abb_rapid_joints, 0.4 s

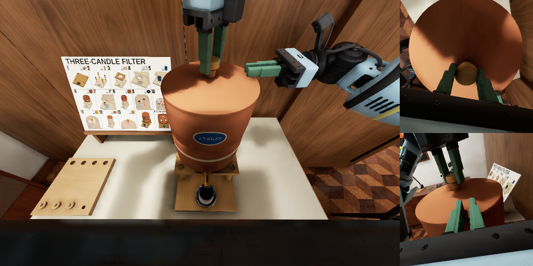R joints 105 56 -74 99 -15 51 -75, 506 -126 400, -2 100 -6, 100 2 0, 12. L joints 152 3 -102 69 128 -95 119, 477 -24 428, 1 1 -100, 82 -58 1, 37. Torso joints 432. Base. Head 0 51. Camera 176 0 557, 63 0 -78, 0 -100 0
T_ROB_R: MoveAbsJ [105.3,56.2,-74.2,98.6,-15.2,51.2,-75.3], vmax, fine, tool0;
T_ROB_R: g_MoveTo 11.8;
T_ROB_L: MoveAbsJ [152.3,2.8,-102.3,69.4,128.5,-95.2,118.9], vmax, fine, tool0;
T_ROB_L: g_MoveTo 36.6;
Set_torso [432.3];
Set_base [0.0,0.0,0.0];
Set_head [0.1,50.9];

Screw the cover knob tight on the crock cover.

T_ROB_R: MoveAbsJ [105.4,56.2,-74.5,98.6,-15.6,51.3,-75.2], vmax, fine, tool0;
T_ROB_L: MoveAbsJ [148.6,3.3,-96.4,69.1,123.5,-98.6,72.5], vmax, fine, tool0;
T_ROB_L: g_MoveTo 31.8;
